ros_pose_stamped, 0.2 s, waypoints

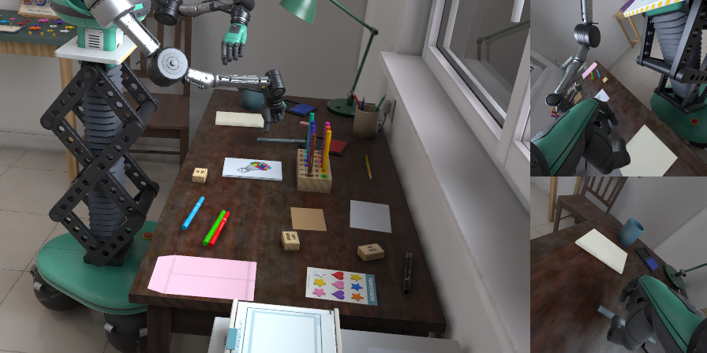R 499 8 42, 0 0 -100, -2 100 0, 14, tips 17 26 107, 17 68 108, 7 44 74, -10 40 66, -21 39 59. L 348 188 197, 0 1 -100, 17 98 1, 14, tips 17 -26 106, 17 -67 108, 6 -43 74, -10 -40 66, -22 -39 59. Base. Camera 538 -1815 780, -1 90 -44, 100 5 8
right_pose: {position: {x: 0.4986, y: 0.0078, z: 0.0421}, orientation: {x: 0.008, y: -1.000, z: -0.001, w: 0.002}}
right_gripper: {position: 0.0143}
right_thumb: {thumb_x: 0.0172, thumb_y: 0.0263, thumb_z: 0.1067}
right_index: {index_x: 0.0174, index_y: 0.0677, index_z: 0.1081}
right_middle: {middle_x: 0.0065, middle_y: 0.0435, middle_z: 0.0740}
right_ring: {ring_x: -0.0097, ring_y: 0.0404, ring_z: 0.0662}
right_little: {little_x: -0.0214, little_y: 0.0392, little_z: 0.0591}
left_pose: {position: {x: 0.3479, y: 0.1882, z: 0.1971}, orientation: {x: -0.087, y: -0.996, z: -0.005, w: 0.001}}
left_gripper: {position: 0.0140}
left_thumb: {thumb_x: 0.0174, thumb_y: -0.0264, thumb_z: 0.1064}
left_index: {index_x: 0.0172, index_y: -0.0674, index_z: 0.1080}
left_middle: {middle_x: 0.0060, middle_y: -0.0435, middle_z: 0.0743}
left_ring: {ring_x: -0.0096, ring_y: -0.0403, ring_z: 0.0659}
left_little: {little_x: -0.0215, little_y: -0.0388, little_z: 0.0592}
base: {forward: 0.0000, left: 0.0000, turn_left: 0.000}

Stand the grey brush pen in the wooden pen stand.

right_pose: {position: {x: 0.4982, y: 0.0077, z: 0.0394}, orientation: {x: 0.007, y: -1.000, z: -0.001, w: 0.002}}
right_gripper: {position: 0.0144}
right_thumb: {thumb_x: 0.0172, thumb_y: 0.0267, thumb_z: 0.1067}
right_index: {index_x: 0.0175, index_y: 0.0677, index_z: 0.1080}
right_middle: {middle_x: 0.0065, middle_y: 0.0440, middle_z: 0.0736}
right_ring: {ring_x: -0.0097, ring_y: 0.0407, ring_z: 0.0658}
right_little: {little_x: -0.0212, little_y: 0.0393, little_z: 0.0587}
left_pose: {position: {x: 0.3478, y: 0.1882, z: 0.1971}, orientation: {x: -0.087, y: -0.996, z: -0.005, w: 0.001}}
left_thumb: {thumb_x: 0.0174, thumb_y: -0.0263, thumb_z: 0.1064}
left_index: {index_x: 0.0170, index_y: -0.0670, index_z: 0.1081}
left_middle: {middle_x: 0.0057, middle_y: -0.0435, middle_z: 0.0740}
left_ring: {ring_x: -0.0096, ring_y: -0.0403, ring_z: 0.0655}
left_little: {little_x: -0.0214, little_y: -0.0388, little_z: 0.0592}
base: {forward: 0.0000, left: 0.0001, turn_left: 0.000}
